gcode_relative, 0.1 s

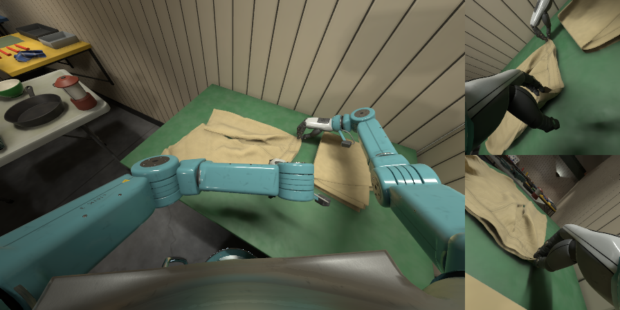R 597 -343 28, 17 26 -95, 53 79 31, 0, tips 15 38 125, 22 49 125, 5 48 126. L 356 -149 78, -4 12 -99, -97 24 7, 69, tips 15 -4 125, 21 -89 125, 4 -89 125. Base. Head -4 54. Camera 141 -5 551, 58 -4 -81, -7 -100 0

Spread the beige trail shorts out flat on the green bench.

T1 G91 G1 X-0.7 Y-1.5 Z-0.4 A0.0 B0.0 C0.0 S0.4
T2 G91 G1 X0.0 Y0.0 Z0.0 A0.0 B0.0 C0.0 S69.5
